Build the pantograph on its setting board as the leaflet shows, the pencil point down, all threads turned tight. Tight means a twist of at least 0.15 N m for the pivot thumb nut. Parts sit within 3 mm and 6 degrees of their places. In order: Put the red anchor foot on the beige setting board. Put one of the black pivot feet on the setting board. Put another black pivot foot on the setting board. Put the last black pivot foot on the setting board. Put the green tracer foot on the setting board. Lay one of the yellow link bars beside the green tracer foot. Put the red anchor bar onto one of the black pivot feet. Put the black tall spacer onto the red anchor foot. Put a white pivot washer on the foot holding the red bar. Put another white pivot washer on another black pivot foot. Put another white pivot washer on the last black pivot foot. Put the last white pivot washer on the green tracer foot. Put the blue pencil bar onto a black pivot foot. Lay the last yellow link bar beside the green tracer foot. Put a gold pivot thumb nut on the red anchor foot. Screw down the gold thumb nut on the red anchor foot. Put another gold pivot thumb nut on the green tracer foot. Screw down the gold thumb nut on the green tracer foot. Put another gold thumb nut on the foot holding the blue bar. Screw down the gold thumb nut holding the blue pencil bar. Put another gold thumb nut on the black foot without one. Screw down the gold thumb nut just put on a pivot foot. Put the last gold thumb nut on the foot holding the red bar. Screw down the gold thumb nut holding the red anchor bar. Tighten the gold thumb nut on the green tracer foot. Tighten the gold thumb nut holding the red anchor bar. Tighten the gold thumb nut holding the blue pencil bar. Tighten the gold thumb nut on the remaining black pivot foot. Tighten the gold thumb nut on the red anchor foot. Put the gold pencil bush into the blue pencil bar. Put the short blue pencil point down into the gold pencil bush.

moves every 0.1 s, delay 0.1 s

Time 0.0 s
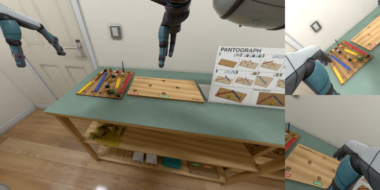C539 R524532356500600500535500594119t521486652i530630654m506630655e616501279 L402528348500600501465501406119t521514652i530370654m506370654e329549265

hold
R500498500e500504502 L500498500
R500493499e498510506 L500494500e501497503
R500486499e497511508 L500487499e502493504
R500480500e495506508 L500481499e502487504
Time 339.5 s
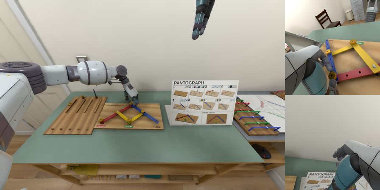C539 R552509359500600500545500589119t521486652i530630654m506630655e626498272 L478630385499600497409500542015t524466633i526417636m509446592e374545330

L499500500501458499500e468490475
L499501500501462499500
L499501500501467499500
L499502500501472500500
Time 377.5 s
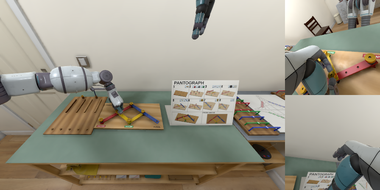C539 R552509359500600500545500589119t521486652i530630654m506630655e626498272 L455631366502600503441498581009t525463633i527424635m508444578e363547321

L500501498500552503500e537498531
L500501498501553503500
L499501497501552503500e530495522
L499501497501552504500
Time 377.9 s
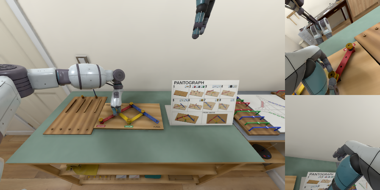C539 R552509359500600500545500589119t521486652i530630654m506630655e626498272 L455631364502600503509497600009t525463633i527424635m508444578e376546331

L498501498501550503500
L498501499501542503500e514496509
L498501499501532502500
L499500499501519502500
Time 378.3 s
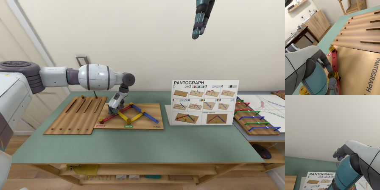C539 R552509359500600500545500589119t521486652i530630654m506630655e626498272 L455631363502600502566497575009t525463633i527424635m508444578e381545335

hold
hold
L500501501
hold
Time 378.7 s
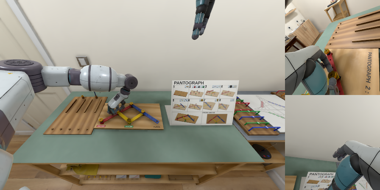C539 R552509359500600500545500589119t521486652i530630654m506630655e626498272 L455631363501600503574498567009t525463633i527424635m508444578e382545335

Lt500497499i500503499
Lt501500500i500501500
L500501500500499500500t500501500i500499500
hold
L500500500500494500500t500501500i500499500
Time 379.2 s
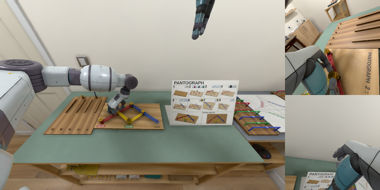C539 R552509359500600500545500589119t521486652i530630654m506630655e626498272 L455631363500600503573498568011t526464633i527423635m508444578e382545336

L500499501500485500500t500502500i500499500
L501499502500473500500t500505501i500496500e495500497
L501498502499463500500t500505500i500495499
L501497503499455500500t500502500i500496500m500500501
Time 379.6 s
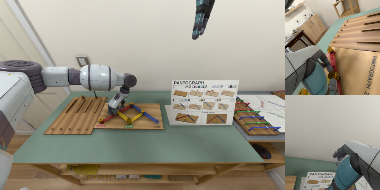C539 R552509359500600500545500589119t521486652i530630654m506630655e626498272 L455631364499600503554498584016t525468634i527420635m508444578e381545335

L500498503499450500500t499498499i499498500m500501506e479503486
L500498503499448499500m500500507
L500498502499448499500t499498500m500500507e470500478
L499499502499448499500m500500507
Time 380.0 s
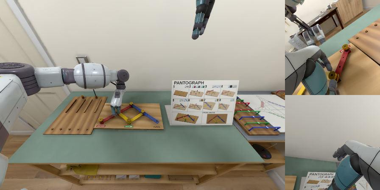C539 R552509359500600500545500589119t521486652i530630654m506630655e626498272 L455630365498600501489499599016t525467633i526417635m508445584e372546328

L499499502500448499500m500501506
L498500502500448498500m500501506e461498465
L498499502500448498500
L498500501500448498500
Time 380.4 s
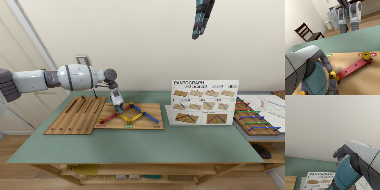C539 R552509359500600500545500589119t521486652i530630654m506630655e626498272 L455630365498600499426499568015t524467633i526417635m508446592e358546316

L498501500501450499500
L497501500501453499500
L498501500502457499500e474495465
L498502499502462499500
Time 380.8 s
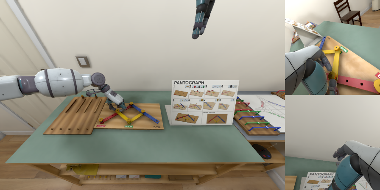C539 R552509359500600500545500589119t521486652i530630654m506630655e626498272 L454630366499600498400499507015t524467633i526417635m508446593e347545302

L499502499502467499500
L499502499501476499500
L500500500501488499500
hold
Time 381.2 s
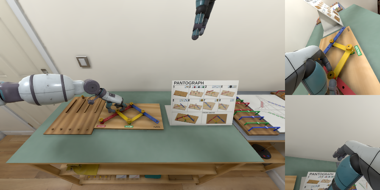C539 R552509359500600500545500589119t521486652i530630654m506630655e626498272 L454631366500600499405500467015t524467633i526417635m508446593e342545296

hold
L500499500t500498500i500501500
L499499500500501500500t500495500i500505501
L499499500500502500500
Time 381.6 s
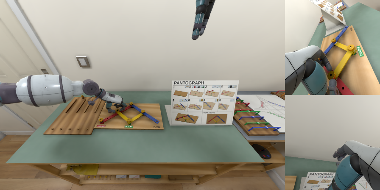C539 R552509359500600500545500589119t521486652i530630654m506630655e626498272 L453631366501600499406500467013t524465634i526419635m508446593e342545295

Li501505500
L500500500500502500500t500501499i501501499
L501500500500505500500t500498498i501504498m500500498
L501501500500515500500t500495497i500506497m500501496
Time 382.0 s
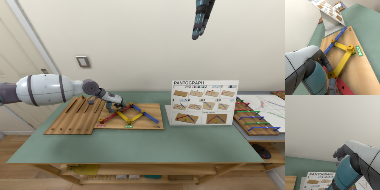C539 R552509359500600500545500589119t521486652i530630654m506630655e626498272 L453631366501600499404500471011t524464633i527421636m508446593e342545296

L501501501501526500500i500506497
L502502501501536501500t500493498i501507497m500500496e517499526
L502502501500544501500m500500496
L503501500500551501500i501506498m500500496
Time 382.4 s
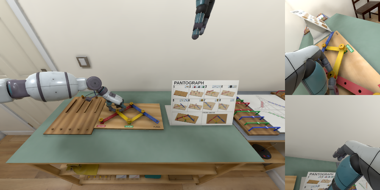C539 R552509359500600500545500589119t521486652i530630654m506630655e626498273 L454630366500600501401499515008t525463632i526423634m509446587e348544304

L503502499500555501500m500500496
L503502499500557502500m500500496e540502544
L502501499500558502500m500500496
L502501498500559503500
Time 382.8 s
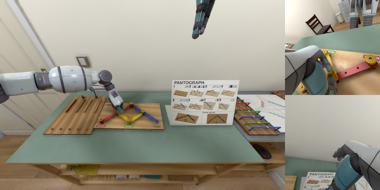C539 R552508359500600500545500589119t521486652i530630654m506630655e626498272 L455630365500600503440498580008t525462633i526423635m509446582e362545320

L502502498500559503500m500499497e542501535
L501501498500558503500
L500501498500558503500e534495525
L499502497500558503500m500499499
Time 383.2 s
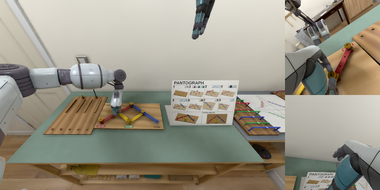C539 R552509359500600500545500589119t521486652i530630654m506630655e626498272 L455631365501600503515497599008t525462633i526423635m509445579e376546331

L500501498500557503500e525493517
L499501498500549503500
L499501498500538502500
L499501499501521502500
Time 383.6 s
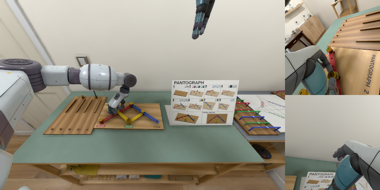C539 R552509359500600500545500589119t521486652i530630654m506630655e626498272 L455631364501600502574498568009t525462633i526423635m509444579e382544336

L500501500501508501500
hold
hold
Lt500496499i501504499
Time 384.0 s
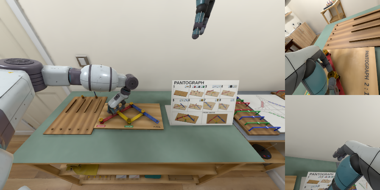C539 R552509359500600500545500589119t521486652i530630654m506630655e626498272 L455631364501600502578498562009t525462633i526423635m509444579e383544336

Lt500499500i500502500
L500501500500499501500t500501500i500499500
L500501500500497500500
L501500500500489500500t500501500
L501499501501479500500t500501500i500499500e499501499
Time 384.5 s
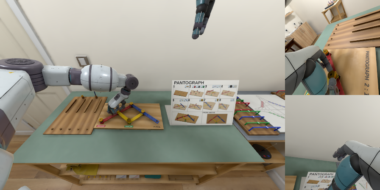C539 R552509359500600500545500589119t521486652i530630654m506630655e626498272 L455631364500600502574498567011t525464633i526421635m509444579e383544336

L501498502501467501500t500503500i499497500
L501497503501457500500t500504501e489501493
L501497502500451500500t500502500i500498500
L500498503500448500500m500501503e479502486
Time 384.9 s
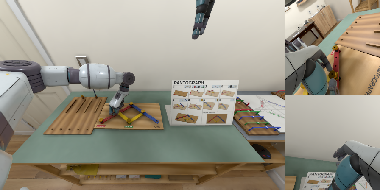C539 R552509359500600500545500589119t521486652i530630654m506630655e626498272 L455630364498600503529497596016t525467633i526418635m509444579e379545334

L500499502500447499500i500499500m500501508
L499499503500446499500m500502509e469501477
L498499502500446499500m500501509
L498499503501446499500m500500506
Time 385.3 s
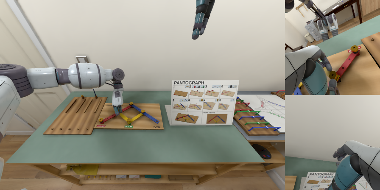C539 R552509359500600500545500589119t521486652i530630654m506630655e626498272 L455630366495600501458497591015t525467633i526417635m509447588e368546326

L498500501501446498500m500499504e460499463
L497500501501447498500
L497500501502448498500m500500501
L497502500502450498500m500500501
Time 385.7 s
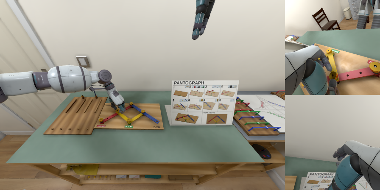C539 R552509359500600500545500589119t521486652i530630654m506630655e626498272 L455630366496600499408496539015t525467633i526417635m509446592e354546311

L497501500502454498500
L497501500502459499500
L498502499502464499500
L499502499502470499500
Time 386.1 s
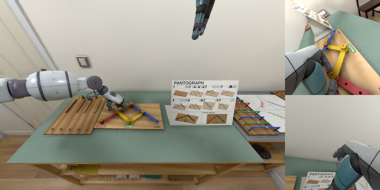C539 R552509359500600500545500589119t521486652i530630654m506630655e626498272 L454630367497600499402497482015t525467633i526417635m508446593e345545299

L499501499502482499500
hold
hold
L500501500500500500500
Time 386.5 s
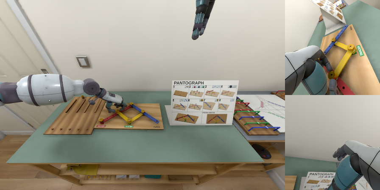C539 R552509359500600500545500589119t521486652i530630654m506630655e626498272 L453631366498600500406498467015t525467633i526417635m508446593e342545296

hold
hold
Lt499497500i500503500
L500500499500501500500t499495500i500505500
L500500499500502500500
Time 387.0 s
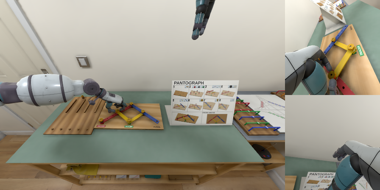C539 R552509359500600500545500589119t521486652i530630654m506630655e626498272 L453631366498600500406498467012t524465633i526420635m509446593e342545296

Lt500497500i500505500
L500500500500501500500t500501500i500501500
L500501500500503500500t501499498i501503498m500500498
L500501500500510500500t501496498i501505497m500501496e503497506
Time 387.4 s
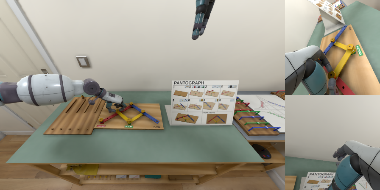C539 R552509359500600500545500589119t521486652i530630654m506630655e626498272 L453631366498600500405498470010t524464633i526421635m509446592e343545296

L501501500500519500500t501495498i501506497
L502501501501527500500t500494498i501507498m500500496
L502502501500533500500m500500496
L502502500500540500500m500500496
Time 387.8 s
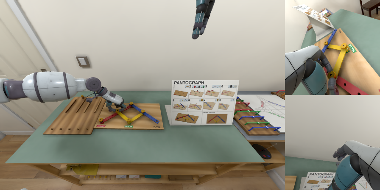C539 R552509359500600500545500589119t521486652i530630654m506630655e626498272 L454631366498600502400498502008t524463632i526423634m509446587e346544302

L502502500500545501500m500500496e526502534
L502503500500550501500m500500496
L502502500499552501500t501494499m500500496
L502502499499553501500e537503538
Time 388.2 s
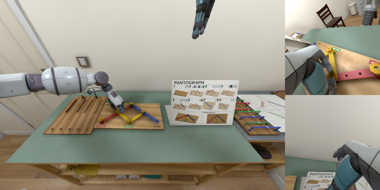C539 R552509359500600500545500589119t521486652i530630654m506630655e626498272 L454631366500600503423497563008t524463632i526423634m509446582e357545315

L502502499500553502500m500499497
L502502498500553502500e539499534
L502502498500553503500
L501502498500553503500e535497527
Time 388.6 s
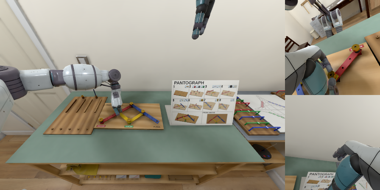C539 R552509359500600500545500589119t521486652i530630654m506630655e626498272 L455631365502600504484497599009t524463633i526423634m509445579e371546328

L501502498500553503500
L500502498500552503500e526496518
L500502498500550503500
L499502498500543503500e516494510
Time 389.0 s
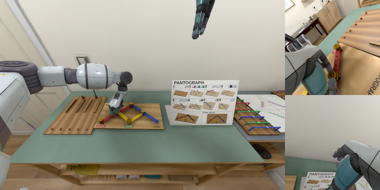C539 R552509359500600500545500589119t521486652i530630654m506630655e626498272 L455631364502600502553497585009t524463633i527423634m509445579e380545334

L499502499500533503500
L500501500501519502500
hold
L500502500
